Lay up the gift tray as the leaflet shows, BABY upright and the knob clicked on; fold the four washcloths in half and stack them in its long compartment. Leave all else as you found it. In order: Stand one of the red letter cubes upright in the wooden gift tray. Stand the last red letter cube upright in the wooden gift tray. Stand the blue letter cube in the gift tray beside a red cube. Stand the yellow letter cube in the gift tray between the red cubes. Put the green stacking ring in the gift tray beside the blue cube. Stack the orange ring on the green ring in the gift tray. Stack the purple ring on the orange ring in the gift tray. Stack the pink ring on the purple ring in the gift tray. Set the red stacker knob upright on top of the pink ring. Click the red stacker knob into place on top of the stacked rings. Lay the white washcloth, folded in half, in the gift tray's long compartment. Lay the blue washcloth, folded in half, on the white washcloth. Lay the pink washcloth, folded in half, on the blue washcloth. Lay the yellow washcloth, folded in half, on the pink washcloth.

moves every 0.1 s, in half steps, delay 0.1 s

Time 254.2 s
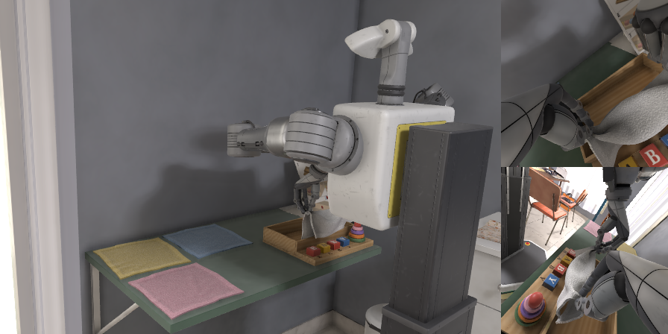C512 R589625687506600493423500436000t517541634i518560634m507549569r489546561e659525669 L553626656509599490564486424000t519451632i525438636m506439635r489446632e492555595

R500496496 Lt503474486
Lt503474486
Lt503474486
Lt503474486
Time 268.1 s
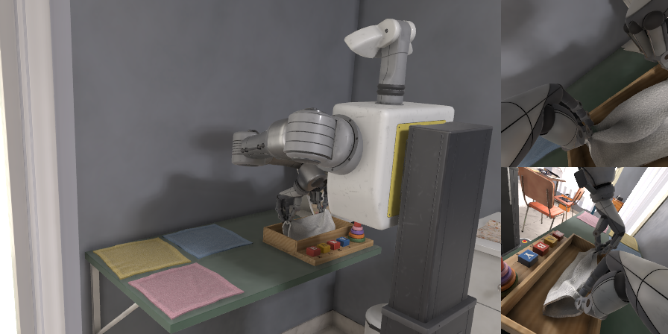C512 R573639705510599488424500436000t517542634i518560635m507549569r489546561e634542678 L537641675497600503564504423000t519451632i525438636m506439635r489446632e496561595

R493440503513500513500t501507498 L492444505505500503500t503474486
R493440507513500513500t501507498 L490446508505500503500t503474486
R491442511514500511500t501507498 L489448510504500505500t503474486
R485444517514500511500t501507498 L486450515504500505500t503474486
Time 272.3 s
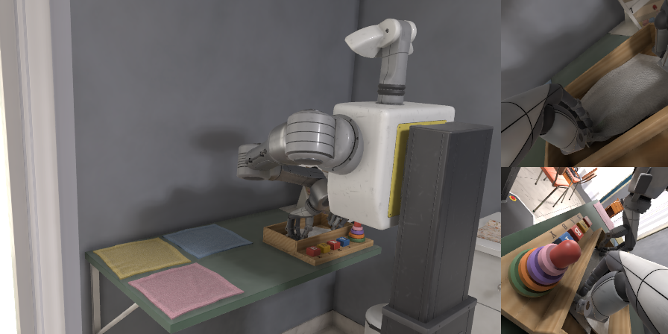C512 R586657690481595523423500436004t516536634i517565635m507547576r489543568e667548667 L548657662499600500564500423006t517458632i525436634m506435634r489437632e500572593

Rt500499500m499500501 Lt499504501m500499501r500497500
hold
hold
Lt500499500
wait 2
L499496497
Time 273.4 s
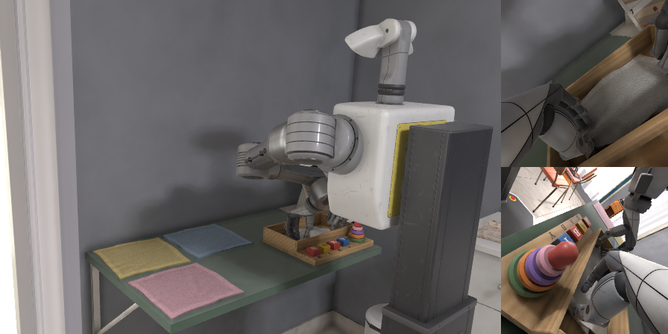C512 R586656690481595523423500436012t515531634i516571635m506547580r489543572e667547667 L548656662499600500564500423022t515469634i525430635m507430636r488430632e500571594

R493476500496500500500 L495472497
R492474502494498499500t499496500i500503500 L492470498t500503500i500497500m500497500r500497500
R490472505492498498500t499493500i500506500 L489468498t499506500i500494500m500493500r500493500
R488474504490498496500t498490500i500510500 L489468495t499506500i500494500
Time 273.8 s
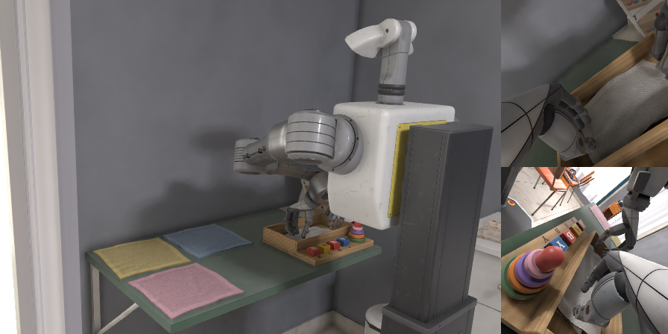C512 R585651691481596520424498435015t515529634i516572635m506547580r489543572e666544667 L547650663499600500564500423025t515470634i525428635m507429636r488428632e498568594

R485476505490498496500t499489499i500511500 L487468494
R484476504489500498500t498489499i499511500 L487468494
R482478506488500497500t498489500i500511500 L486470496
R481478507486498496500t498489500i500511500 L485470493
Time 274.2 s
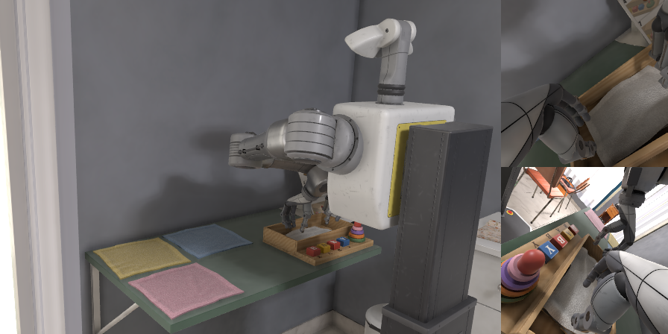C512 R582646692482598513424495435034t513516634i516586635m506547580r489543572e663542669 L544644662499600500564500423035t514475634i525423635m507423636r488423632e494563594

R481478507486498496500t498489500i500511500 L483470494501498498500e480490495
R481480507486500496500t498489500i500511500 L484472495e483494494
R481480507486500496500t498489500i500511500 L484474495
R482482506488498497500t498489500i500511500 L485476493
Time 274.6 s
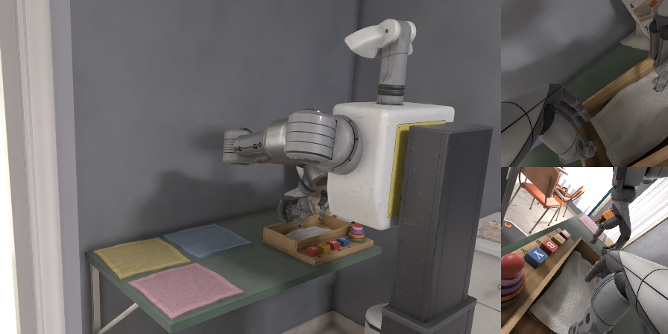C512 R579643693485599504424491435053t511504634i516598635m506547580r489543572e657542671 L541639662500600500565500424035t514475634i525423635m507423636r488423632e490561593

R485486505490498496500t498491499i500509499 L487480494
R488488504492500498500 L490484494
R490490501492500498500 L493488496
R494494499 L495492497
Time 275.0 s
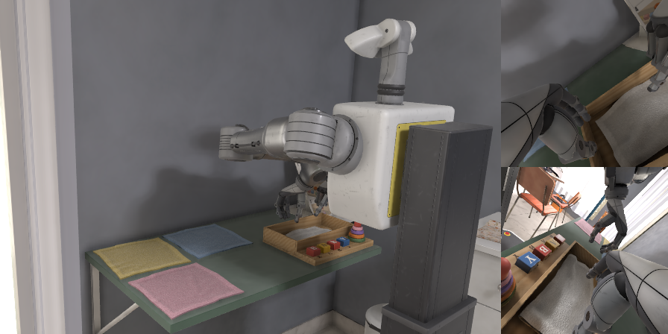C512 R575640695487599495425487436070t509492633i516608635m506547580r489543572e653542673 L538635661500600500565500424035t514475634i525423635m507423636r488423632e487558592

hold
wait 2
R498500496
R497504498
R495510497499500502500
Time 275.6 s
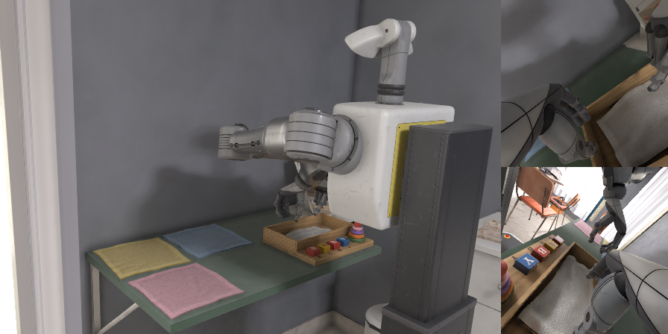C512 R575640695487599494425486436070t509491633i516608636m506547580r489543572e651543674 L538634661500600500565500424035t514475634i525423635m507423636r488423632e486557592

R495516497
R494520494501500503500
R493522496501500503500
R493526496501500503500
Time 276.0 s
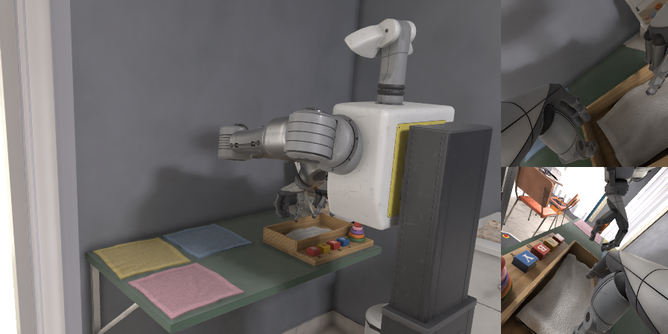C512 R573644695486599493425485436070t509491633i516608636m506547580r489543572e650545674 L538635661500600500565500424035t514475634i525423635m507423636r488423632e486557592

R493526496501500503500
R495526497
R498526496501500503500e485522502
R498524496
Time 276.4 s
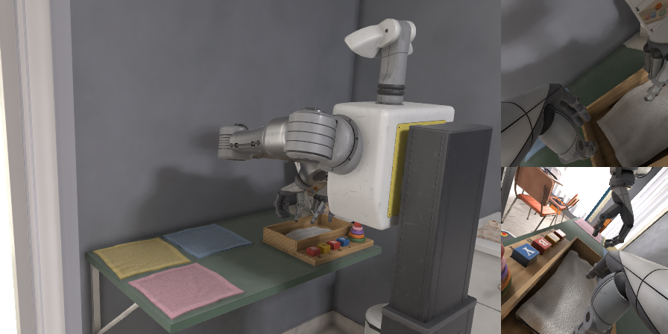C512 R572649695485599493425484436070t509491633i516608636m506547580r489543572e648550674 L538635661500600500565500424035t514475634i525423635m507423636r488423632e486557592

R498522496
R499518497
R499516497
R499510497
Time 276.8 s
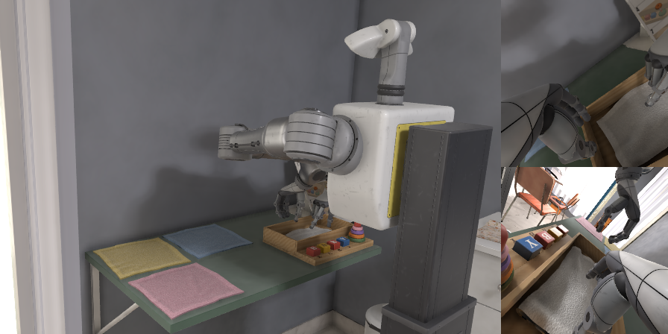C512 R572654694484598493425483436070t509491633i516608636m506547580r489543572e646554674 L538635661500600500565500424035t514475634i525423635m507423636r488423632e486557592

R499506497
R499502497
hold
hold
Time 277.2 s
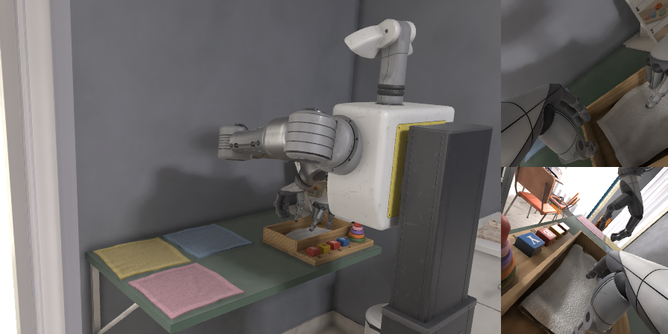C512 R572657695484598493425483436070t509491633i516608636m506547580r489543572e646555674 L538635661500600500565500424035t514475634i525423635m507423636r488423632e486557592

hold
R501500498
R499502497
R500504496
R500504496
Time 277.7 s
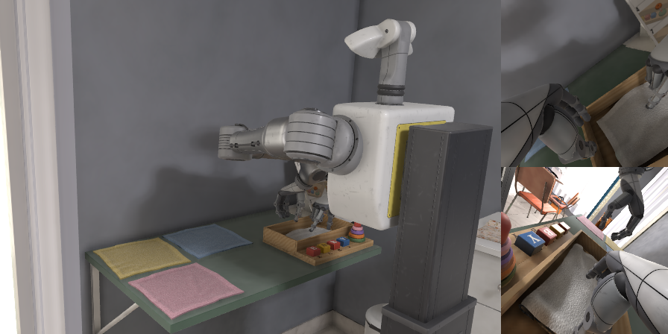C512 R572657695484598493425483436070t509491633i516608636m506547580r489543572e645556674 L538635661500600500565500424035t514475634i525423635m507423636r488423632e486557592

hold
R499502497
R499502497
hold
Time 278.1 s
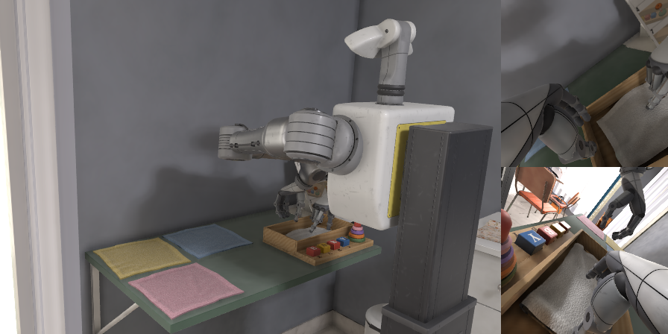C512 R572658695484598493425483436070t509491633i516608636m506547580r489543572e645556674 L538634661500600500565500424035t514475634i525423635m507423636r488423632e486557592

hold
R501502498
Rt500501500
hold
R499500497
R497500501t500501500
R493500503t500502500
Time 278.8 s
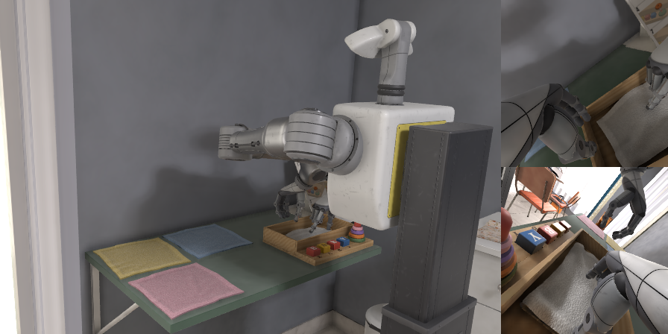C512 R572658695484598494425484436070t509491633i516608636m506547580r489543572e645556674 L538635661500600500565500424035t514475634i525423635m507423636r488423632e486557592

R492500505t500502500
R492500505t500503501
R495500504
R495500504
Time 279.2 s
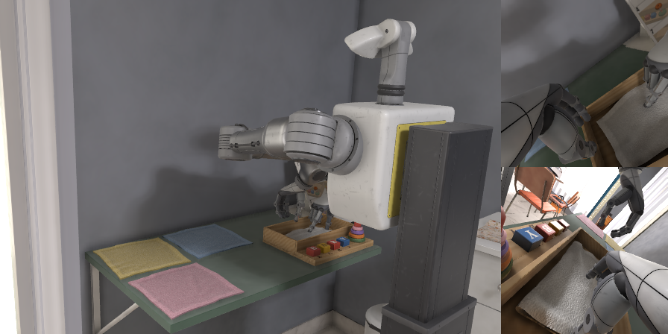C512 R570658696484598493425483436068t509493633i516608636m506547580r489543572e643557675 L538635661500600500565500424035t514475634i525423635m507423636r488423632e486557592

R494500506t500502500
R492500505
R492500505
R492500505499500502500
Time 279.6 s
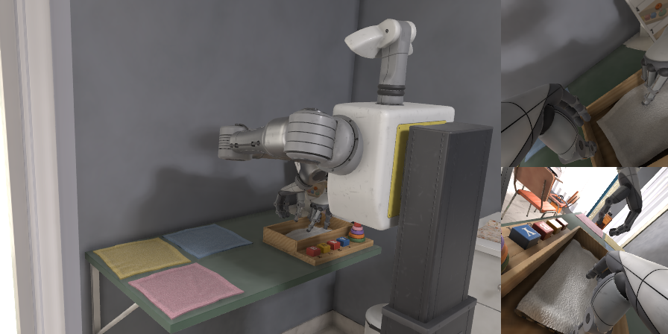C512 R569658698484598493425484436066t510495633i516608636m506547580r489543572e642558675 L538635661500600500565500424035t514475634i525423635m507423636r488423632e486557592

R494500506
R495500504
R494500506
R492502505
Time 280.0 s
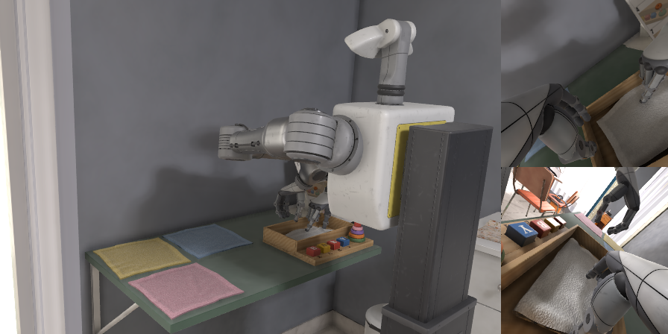C512 R568658699484598493425483436065t510496633i516608636m506547580r489543572e641559675 L538634661500600500565500424035t514475634i525423635m507423636r488423632e486557592

R492500505
R493500503
hold
hold
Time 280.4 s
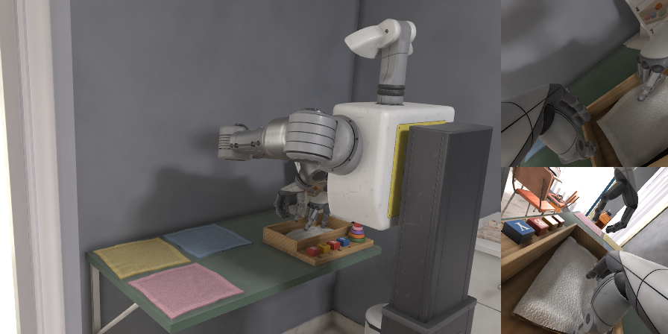C512 R567658700484598493425483436066t510496633i516608635m506547580r489543572e639559675 L538635661500600500565500424035t514475634i525423635m507423636r488423632e486557592

hold
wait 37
R499494497
R501490498
R501486498
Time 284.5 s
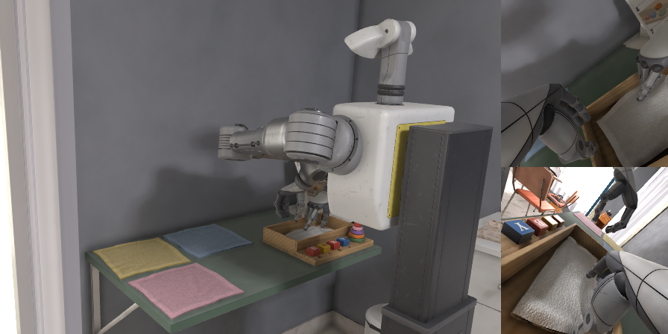C512 R567658700484598493425483436066t510496633i516609635m506547580r489543572e639559675 L538635661500600500565500424035t514475634i525423635m507423636r488423632e486557592

R499484497t501505502i500499500
R499482497t501507501i500496500
R500482500503500499500t501509500i500493500
R502482501t501507499i500494499
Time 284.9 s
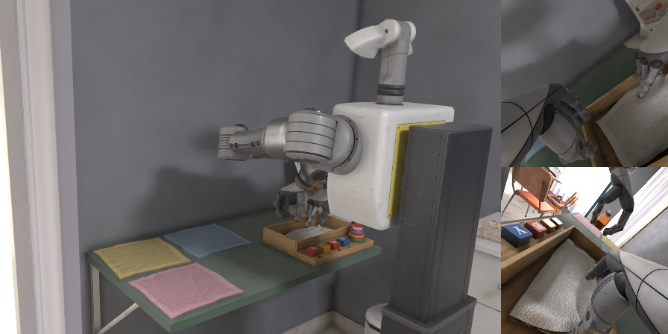C512 R567655701483598493425483436058t510501635i516603637m506547580r489543572e640557675 L538634661500600500565500424035t514475634i525423635m507423636r488423632e486557592

R502484501t501507499
R502484501502500501500t501508500i500495499
R501484503503500499500t502510500i500492500
R501486503504500500500t502511500i500490500
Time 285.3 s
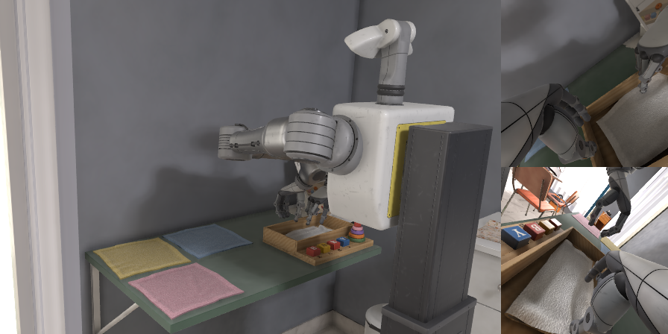C512 R568652702483598495425484436045t512510634i516597635m506547580r489543572e641555676 L538635661500600500565500424035t514475634i525423635m507423636r488423632e486557592

R501486503504500500500t502510500i500489500
R502486504504500500500t501509500i500489500
R503486507505500499500t501507500i500489500
R501488505505500499500t500498500i500496500
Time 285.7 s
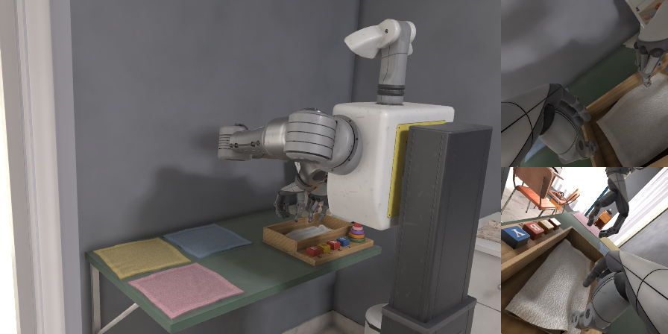C512 R568650703484599498425486435026t514522634i516583636m506547580r489543572e642553676 L538635661500600500565500424035t514475634i525423635m507423636r488423632e486557592

R500488507504500500500t499501499i500495499r500500499
R500488507504500500500t500498500i500498500r500500499
R502488508505500499500t501503500i500495500r500500499
R503490507507500500500r500500501
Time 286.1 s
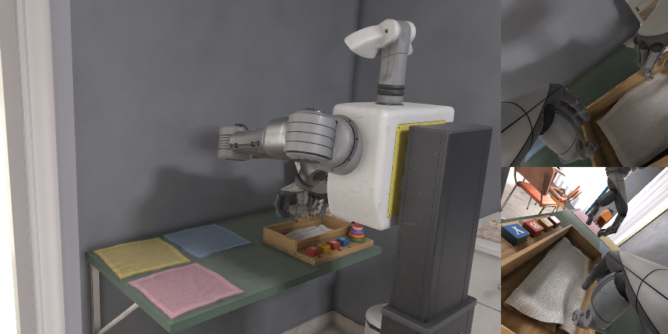C512 R568648706484599501425489435023t514523634i517578635m506547580r489543571e643551676 L538635661500600500565500424035t514475634i525423635m507423636r488423632e486557592

R503492507507500500500t501504500r500500501
R504492509507502500500t500505500i500494499r500500499
R504492509507502500500t500499500i500499500r500500499
R502492508507500500500t499500500i500499500r499500500
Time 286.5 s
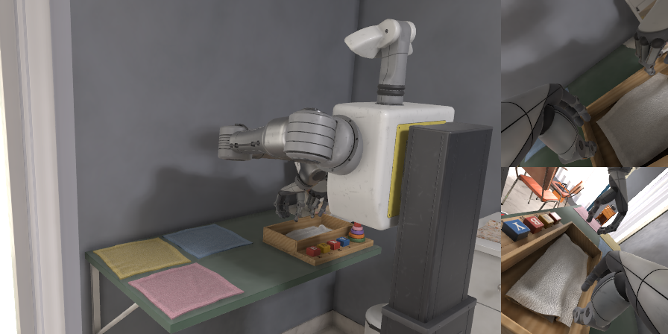C512 R569647708484599506425492435016t515527634i517573635m506547580r489543571e644549676 L538635661500600500565500424035t514475634i525423635m507423636r488423632e486557592

R502492508507500500500i499502500r500500501
hold
hold
hold
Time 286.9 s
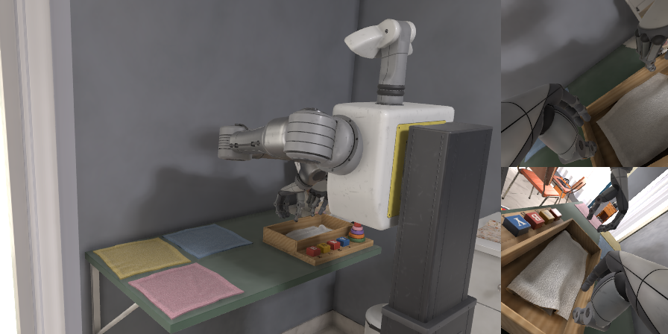C512 R569646710484598510425494435018t515526634i516574635m506547580r489543571e645548676 L538635661500600500565500424035t514475634i525423635m507423636r488423632e486557592

R498500499
R497506501498500499500
R497510501
R496514502499500497500
R496518502499500497500
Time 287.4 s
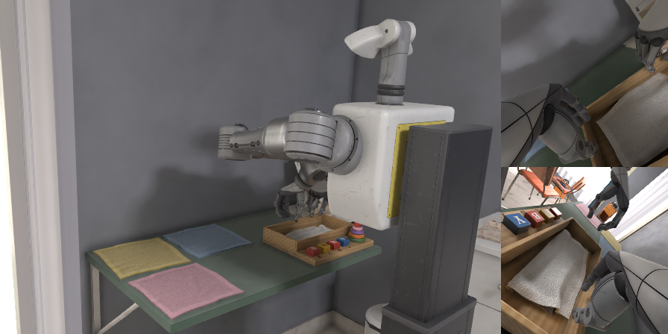C512 R569648711485598509425494435018t515526634i516574635m506547580r489543571e643550676 L538635661500600500565500424035t514475634i525423635m507423636r488423632e486557592

R497522505
R498524503498500499500
R497524501
R497522501499500497500
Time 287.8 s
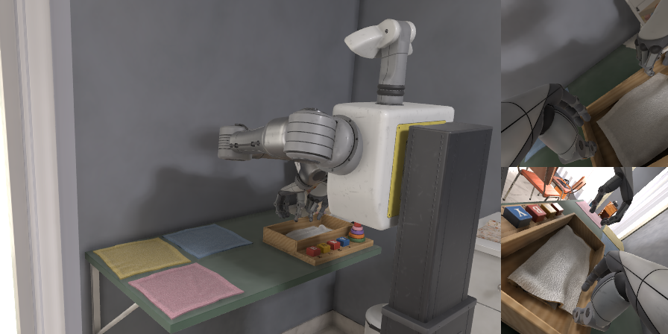C512 R568653712486599507424494435018t515526634i516574635m506547580r489543571e640554676 L538635661500600500565500424035t514475634i525423635m507423636r488423632e486557592

R498522499
R498518499
R499514497
R501508498
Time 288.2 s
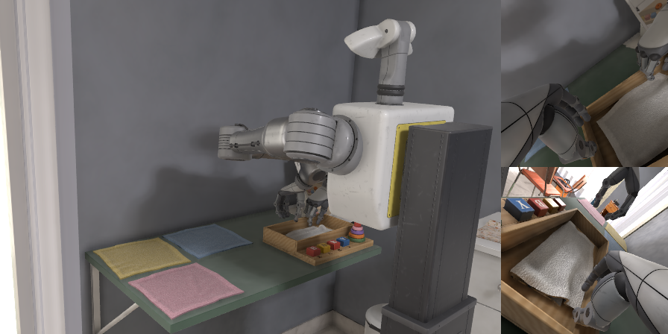C512 R568657712487599507424495435018t515526634i516575635m506547580r489543571e637558676 L538635661500600500565500424035t514475634i525423635m507423636r488423632e486557592

R501506498
hold
hold
hold
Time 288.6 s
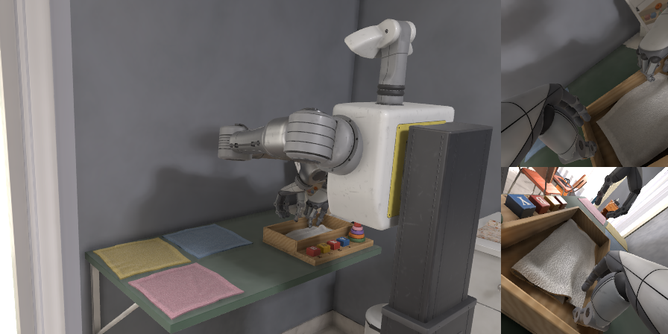C512 R568659713487599507424495435018t515526634i516575635m506547580r489543571e636559676 L538635661500600500565500424035t514475634i525423635m507423636r488423632e486557592

R500498496
R500500496
R499502497
R499504497
R500504496
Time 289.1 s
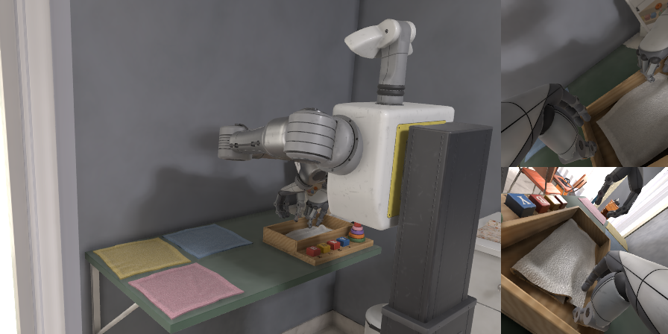C512 R568660713487599507424495435018t515526634i516574635m506547580r489543571e636560676 L538634661500600500565500424035t514475634i525423635m507423636r488423632e486557592

R500506496
hold
R500504496
Rt500503500i500498500
R502502497t500504500i500497500
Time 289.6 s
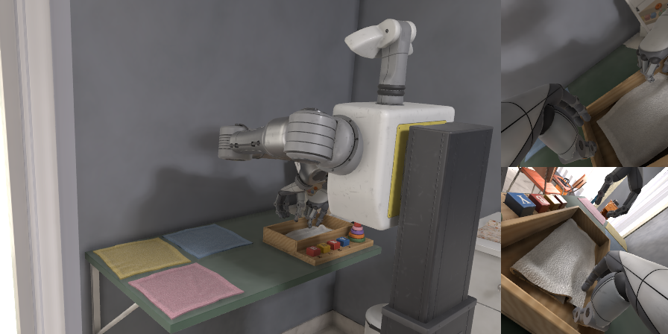C512 R568660713486599507424494435018t515526634i516574635m506547580r489543571e636560676 L538634661500600500565500424035t514475634i525423635m507423636r488423632e486557592

Rt500510498i501491498m500500497r500500497
Rt501516496i502485496
Rt501512497i502488497m500500497
Rt500510497i501490497m500500497r500500497
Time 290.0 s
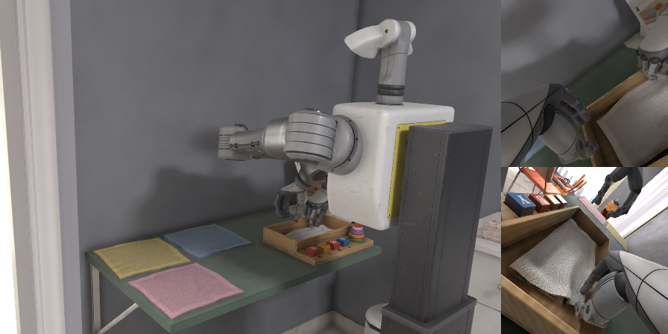C512 R567660713486599507424494435000t517539632i518563633m506547577r489544569e636560676 L538635661500600500565500424035t514475634i525423635m507423636r488423632e486557592

Rt500506499i501494499m500500497r500500497
R502504497t499505499i500495499m501500497r500500497
Rt499505499i500496499m501500497r500500497
R502502497t498489504i498511504m500500507r500500503
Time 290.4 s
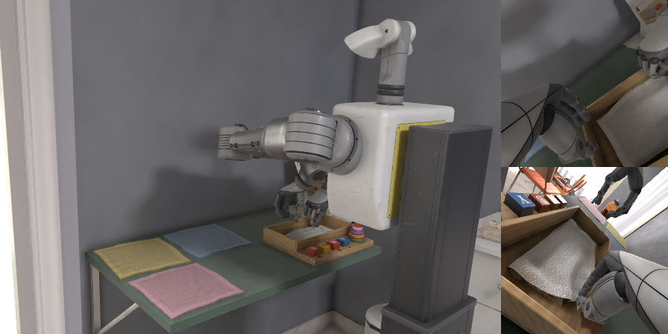C512 R567660712487599507425495435000t518544631i518557632m507547574r489544567e636560676 L538634661500600500565500424035t514475634i525423635m507423636r488423632e486557592

Rt498491503i498510503m500500507r500499505
Rt499496502i499504502m500500505r500499503
Rt500509497i501491497m500501498r500500499
Rt501516495i502485495m500500496r500500497
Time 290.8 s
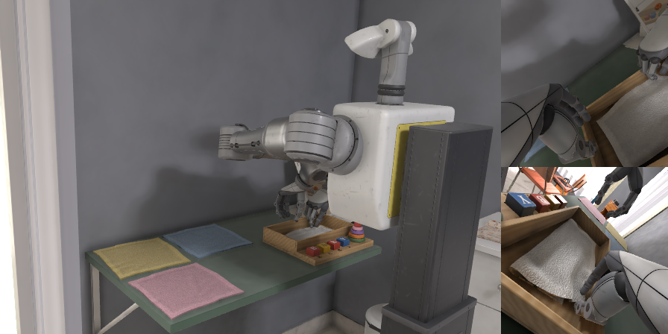C512 R568660713486599507424494435002t516537634i517565635m507547579r490543570e636560676 L538635661500600500565500424035t514475634i525423635m507423636r488423632e487557592

R500502496t501514496i502487496r500500497
Rt500508497i501493497m500500497r500500497
Rt500505499i501496499m500500497r499500497
Rt500508497i501493497m500500497r499500497
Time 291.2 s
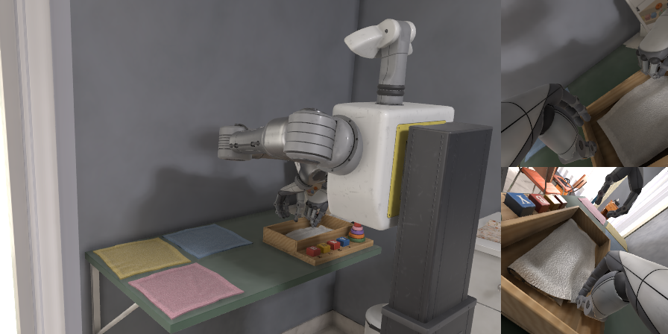C512 R567660712487599507425495435000t518545632i518557632m507547575r490544567e636560676 L538634661500600500565500424035t514475634i525423635m507423636r488423632e486557592

Rt500509497i501492497m500500497r500500497
Rt500509497i501491497m500500497r500501497
Rt500506498i501494498m500500497r500501497
Rt500509497i501492497m500500497r500501497
Rt500510496i501491496m500501497r500501497
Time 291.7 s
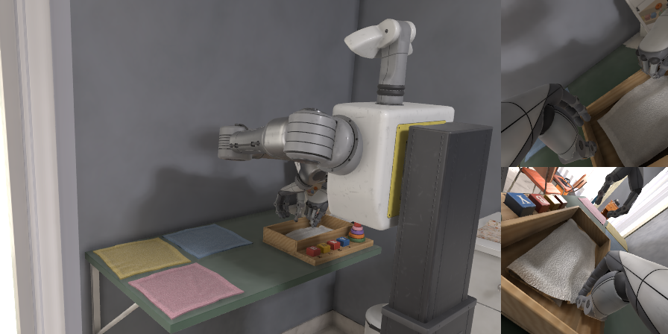C512 R567660712487599507425495435000t518545632i518557633m507548570r489545563e636560676 L538634661500600500565500424035t514475634i525423635m507423636r488423632e486557592

Rt500510496
R502500497t500510496
Rt500510497
R502502497t500510497
Rt500510496
Rt501510496i502490497
Rt501510496
Rt501510496i502490496
Rt501511496i502489495
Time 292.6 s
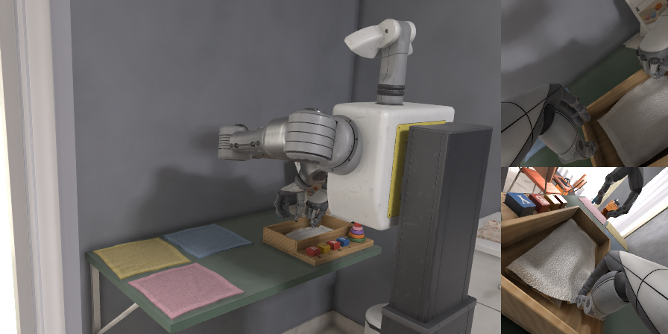C512 R567660712487599507425495435000t518546632i519556633m507549568r489546561e636560676 L538634661500600500565500424035t514475634i525423635m507423636r488423632e486557592

Rt500511496
Rt500511496
Rt501511496
R502500497t501511496
R502498497500500500500t501511496
R502496497503500502500t500508497i500492497m500500501
R503494495505500503500t499497500i499502500m500499505r500499502
R503490495507500507500t497485501i498514501m500498510r500498507
R504488493511500509500t497481502i498518502m500499506r500498509
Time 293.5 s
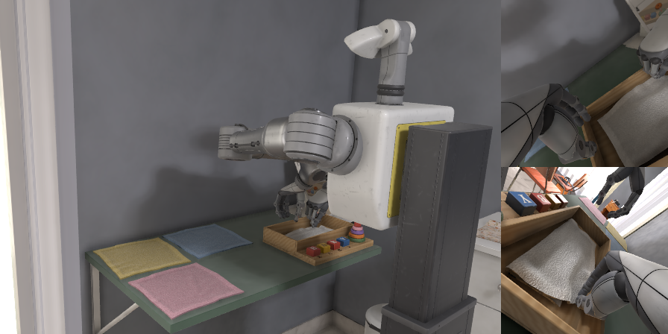C512 R568659712486599509425495434000t518545633i518557634m507548569r489546561e638559676 L538635661500600500565500424035t514475634i525423635m507423636r488423632e486557592

R504488493513500510500m500500503r500498507
R502490492512500512500m500500502r500499504
R502494492512500512500t500498500r500500502
R503496495513502513500m500500502
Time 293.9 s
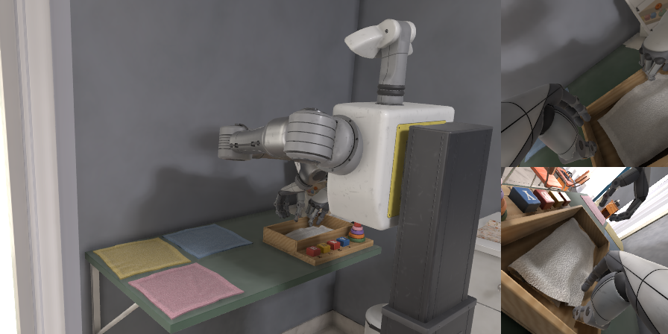C512 R568658712479596517425495434018t515527635i516575636m507547576r489543570e644558674 L538634661500600500565500424035t514475634i525423635m507423636r488423632e486557592

R504496493514500511500m500500502
R504496493513500510500m500500502
R503496495511500509500
R501500494509500508500
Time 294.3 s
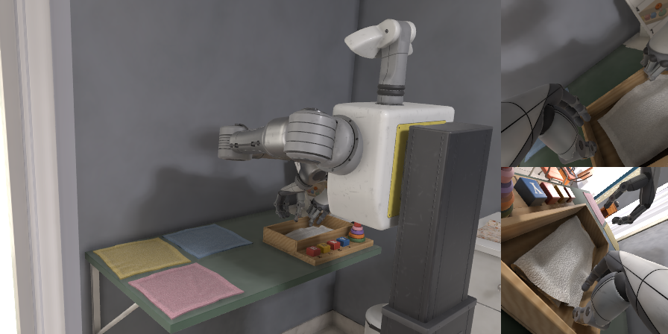C512 R569657712473593524425495434018t515527634i516575636m507547579r489543571e651559672 L538635661500600500565500424035t514475634i525423635m507423636r488423632e486557592

R502498497507500507500
R500498496506500506500
R502498497
hold
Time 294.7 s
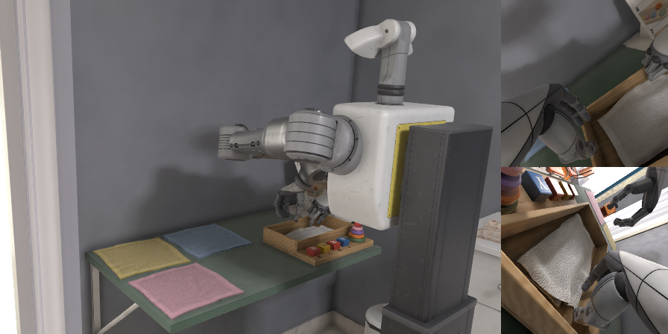C512 R569657712467590530425495434018t515527634i516575636m507547580r489543571e654560670 L538635661500600500565500424035t514475634i525423635m507423636r488423632e486557592

hold
hold
R499500497
R500508500
R500512500
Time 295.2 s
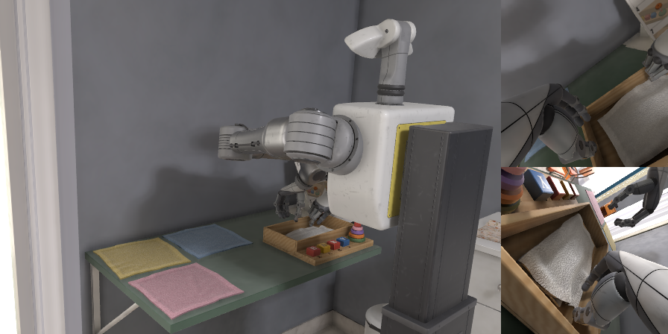C512 R569658711467589530425495434018t515527634i516575636m507547580r489543571e655561670 L538635661500600500565500424035t514475634i525423635m507423636r488423632e486557592

R500512500
R499510497
hold
R500502496
